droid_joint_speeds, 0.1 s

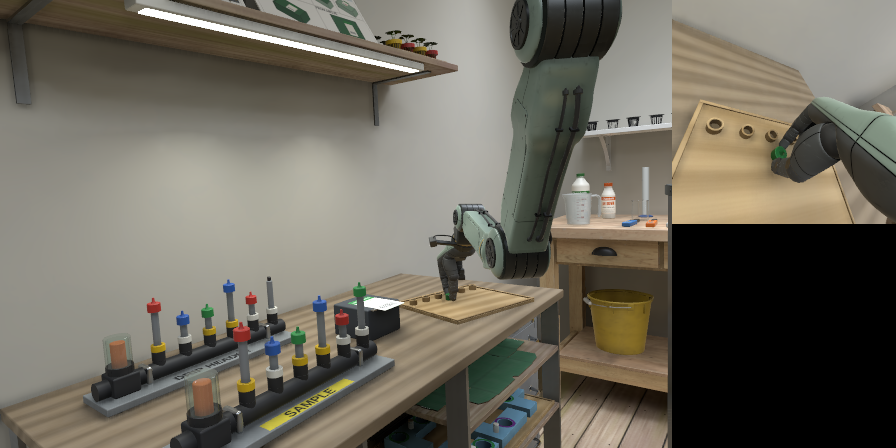R joints 68 25 77 4 -63 -7, 368 -614 29, 1 -4 -100, 48 -88 4, 9, tips 19 36 149, 21 76 151, 8 52 89, -14 49 80. Torso joints 655. Base. Camera 102 762 378, 40 -91 -10, -92 -40 -6

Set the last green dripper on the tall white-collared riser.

[0.00, 0.01, 0.05, 0.00, -0.06, 0.00, 1.00, 0.000, 0.050, -0.009, 0.011, -0.045, -0.010, 0.000, 0.000, -0.010, 0.000, 0.000, 0.000, 0.000, 0.000, 0.000, 0.00]
